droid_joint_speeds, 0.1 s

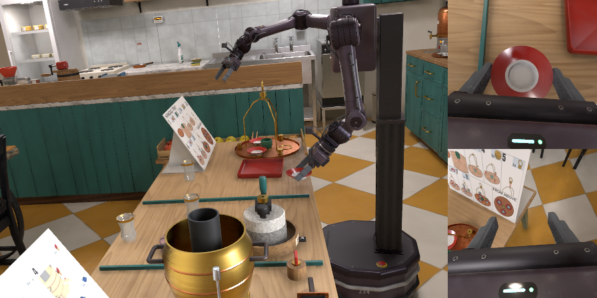R joints 100 41 -109 78 -33 12 -88, 708 -141 326, 51 49 -71, 69 -73 0, 80. L joints 5 96 -102 103 52 -8 -93, 235 522 64, 70 7 -71, 9 -100 -1, 94. Torso joints 817. Base. Camera 33 2013 651, 29 -91 -30, -96 -28 -10

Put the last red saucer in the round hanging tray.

[0.00, 0.00, 0.00, 0.00, 0.00, 0.00, 0.00, 0.27, -0.02, -0.09, 0.10, 0.42, -0.07, -0.01, -0.57, 0.21, 0.000, 0.000, 0.000, 0.00]
